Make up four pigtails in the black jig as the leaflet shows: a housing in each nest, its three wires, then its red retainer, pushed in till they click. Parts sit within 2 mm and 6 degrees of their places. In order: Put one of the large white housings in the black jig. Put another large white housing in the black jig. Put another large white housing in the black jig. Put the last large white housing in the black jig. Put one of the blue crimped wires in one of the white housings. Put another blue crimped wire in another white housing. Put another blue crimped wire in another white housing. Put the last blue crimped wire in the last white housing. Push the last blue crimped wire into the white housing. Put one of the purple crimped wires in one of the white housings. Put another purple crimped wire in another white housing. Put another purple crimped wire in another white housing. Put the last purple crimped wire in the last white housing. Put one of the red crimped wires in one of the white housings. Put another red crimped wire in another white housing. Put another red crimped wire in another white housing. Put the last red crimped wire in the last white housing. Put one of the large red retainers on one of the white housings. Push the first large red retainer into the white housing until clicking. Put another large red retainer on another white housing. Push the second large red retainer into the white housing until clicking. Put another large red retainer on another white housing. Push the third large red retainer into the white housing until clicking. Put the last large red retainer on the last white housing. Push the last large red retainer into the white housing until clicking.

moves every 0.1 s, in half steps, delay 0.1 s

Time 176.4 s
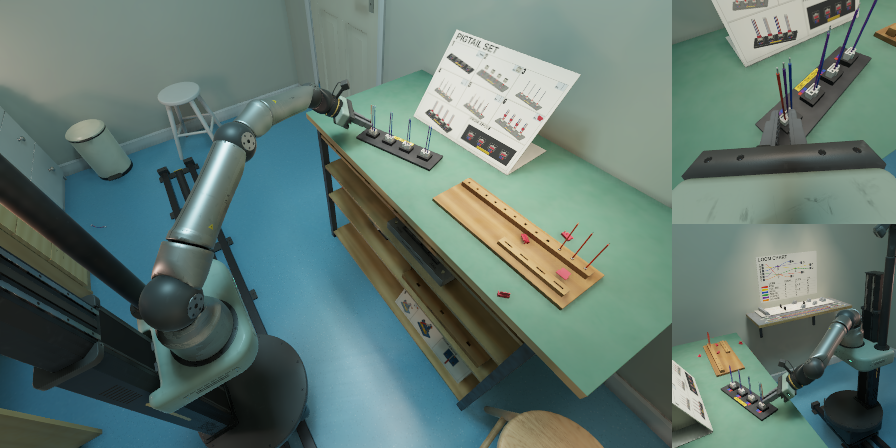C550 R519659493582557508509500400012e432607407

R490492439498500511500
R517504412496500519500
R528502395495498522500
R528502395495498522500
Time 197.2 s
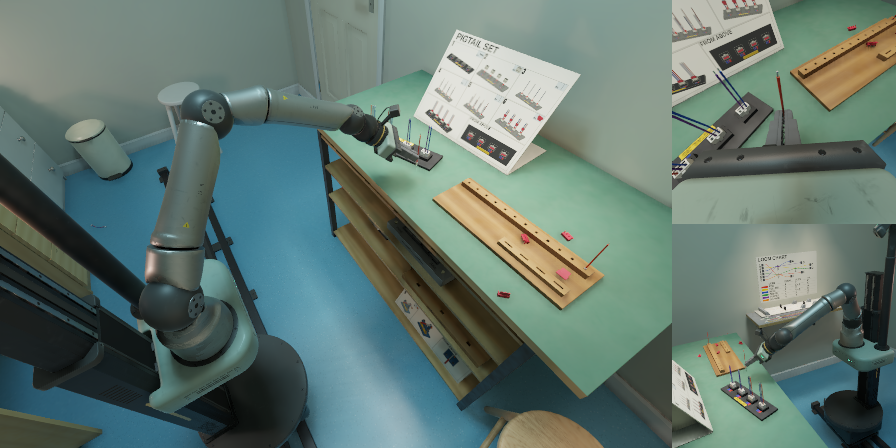C550 R549651442581559500501500400002e432584395

R477500606500500502500
R477500606
R481502599
R497508570
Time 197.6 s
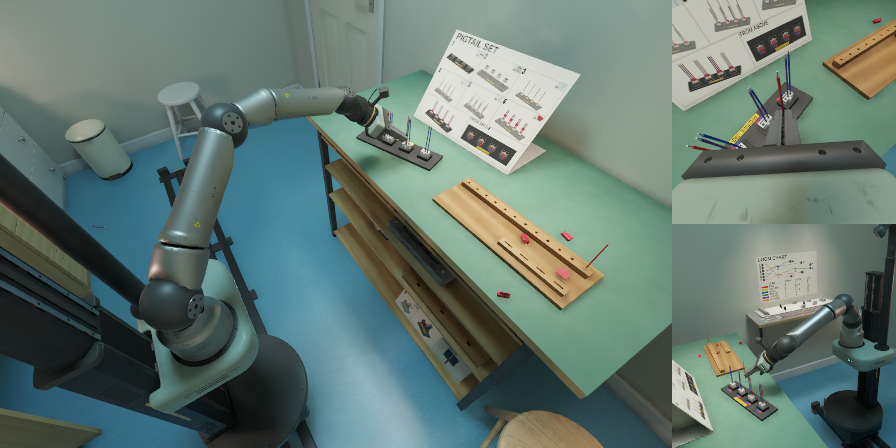C550 R544651465580560500500499400002e436597401

R515510538
R514506515
hold
hold
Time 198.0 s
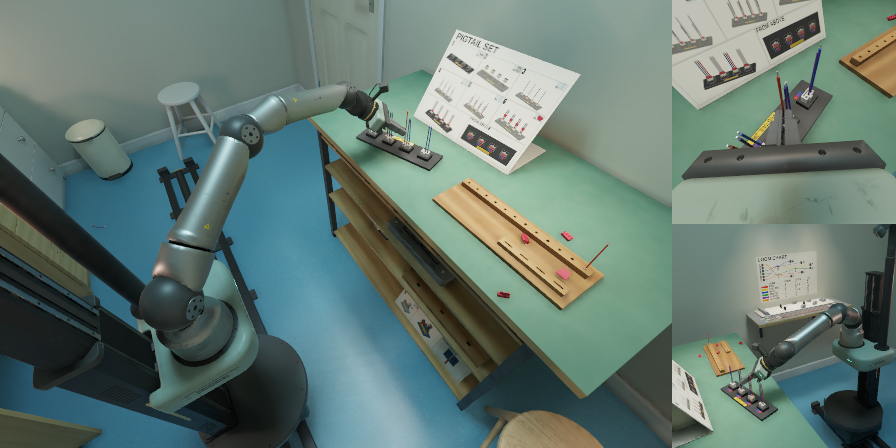C550 R546653470580560500501500400002e440603403

hold
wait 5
R502502500500500502500
hold
R502506500
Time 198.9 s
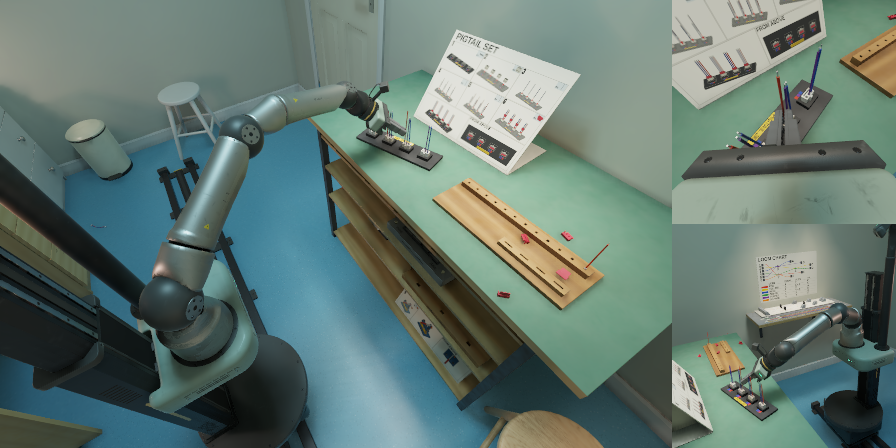C550 R546653470580561500501500400002e441603403

R500508500
R500510500
R500510500
hold
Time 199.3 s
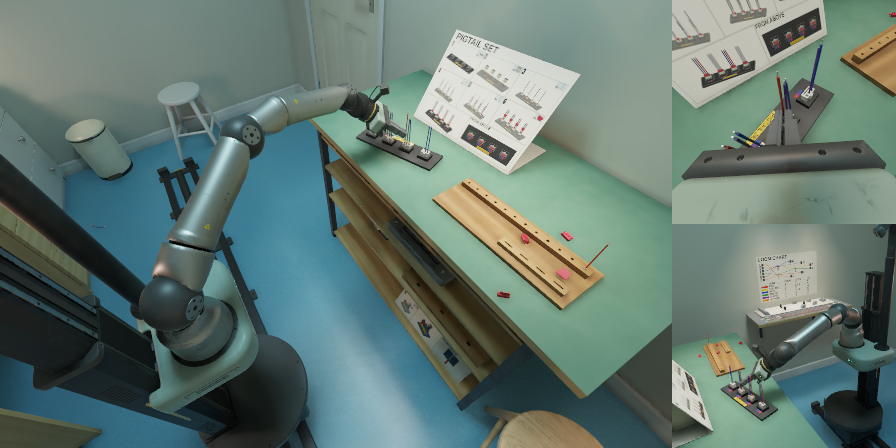C550 R546655470579561500501500400002e441604403

hold
hold
hold
R500510500
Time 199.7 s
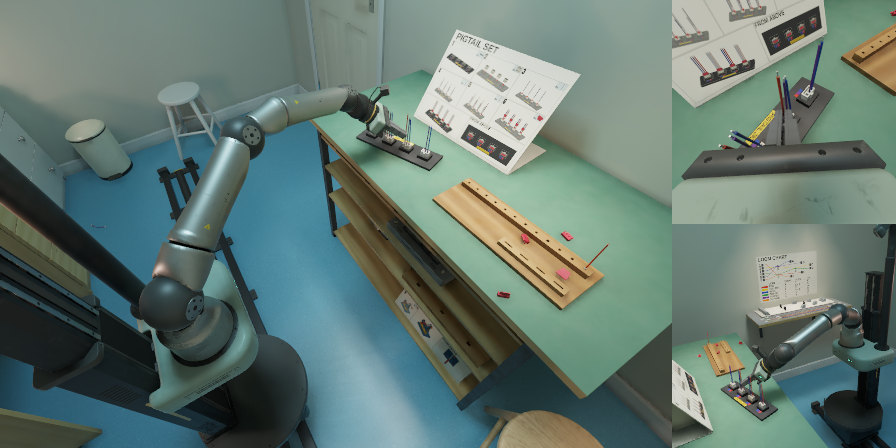C550 R546655470579561500501500400002e441604403

R500520500
R500524500
R500522500
R500522500500500502500
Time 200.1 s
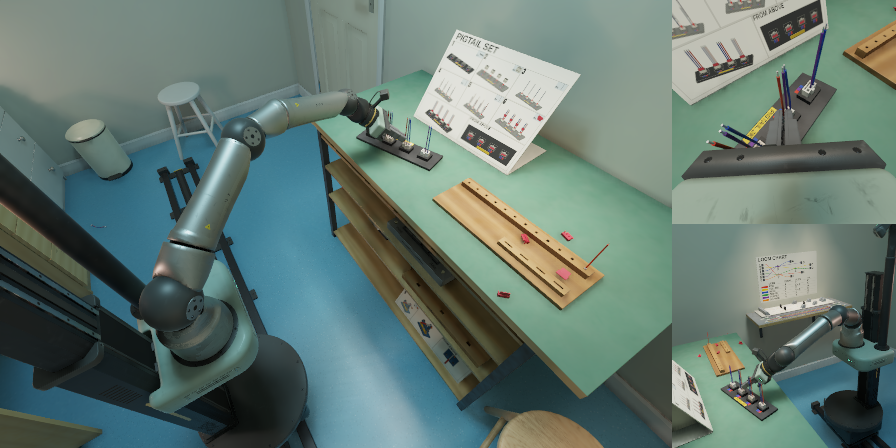C550 R546659470580560501501500400002e440605404

R500528500
R500520500
R500508498
R500500498
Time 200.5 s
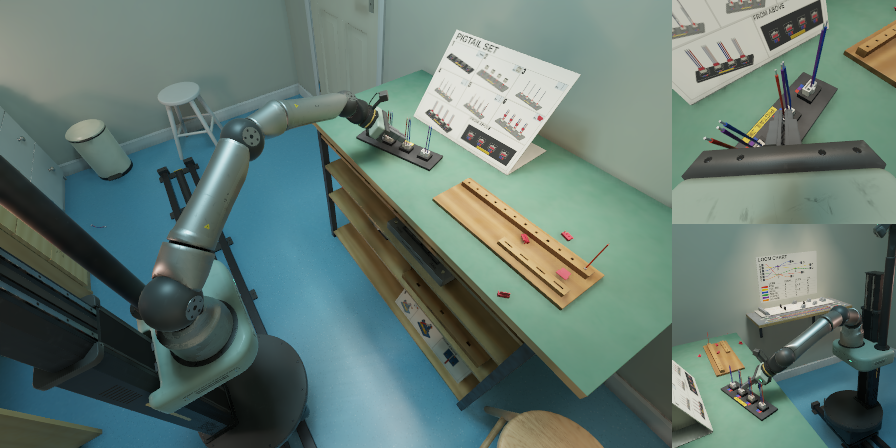C550 R546659470580560501501500400002e440605404

R500492500
hold
R500494500
hold
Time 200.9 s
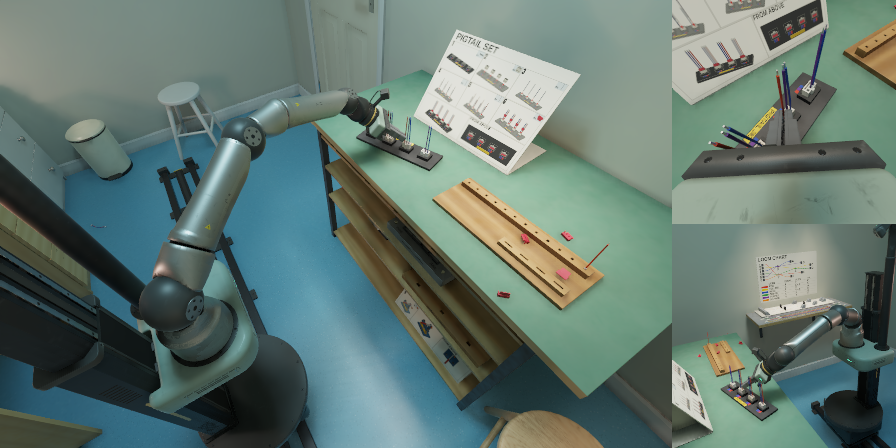C550 R546658470579561501501500400002e441605403

hold
hold
R500504500
R500506500500500500510
hold
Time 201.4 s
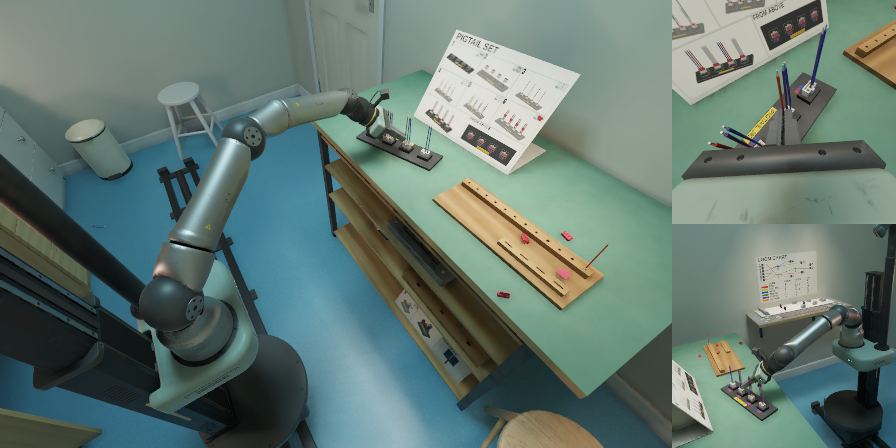C550 R546659470579561501501500400012e441605404

R500502500
hold
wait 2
R476494495
R458490487
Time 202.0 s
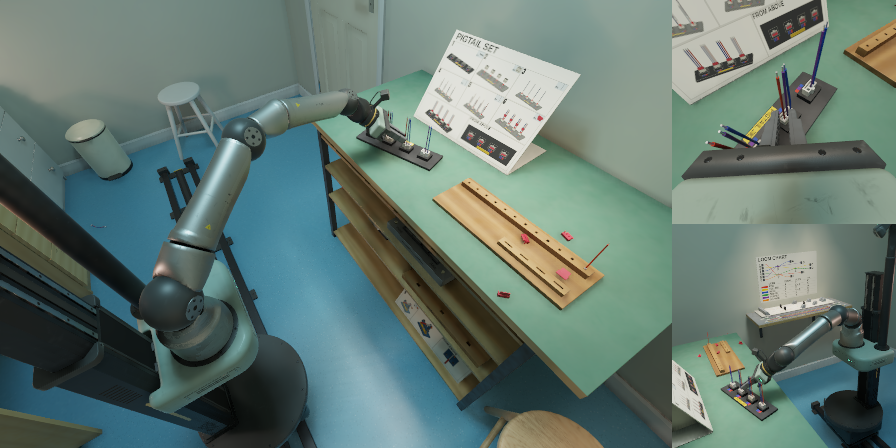C550 R544659470579561500501500400012e439603404

R463490463
R487498433500500498500
R518500416500498498500
R546502412
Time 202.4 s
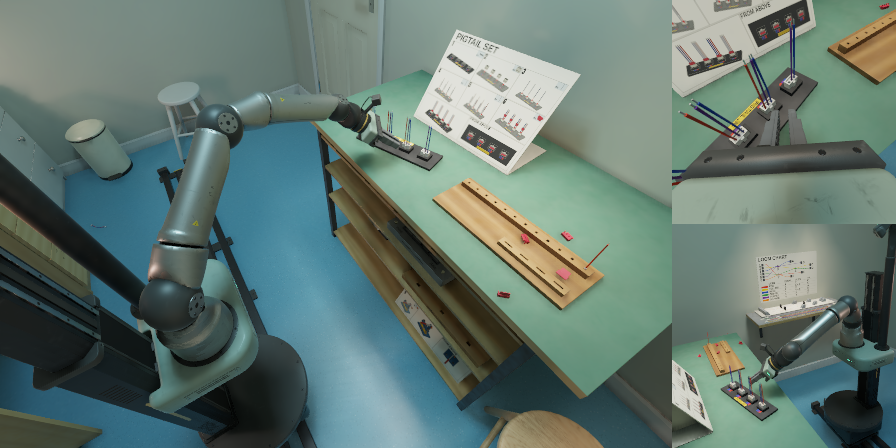C550 R541658457580560502502500400012e430592400

R562502410
R560500413500498500500
R560500413500498498500
R560500411500498498500
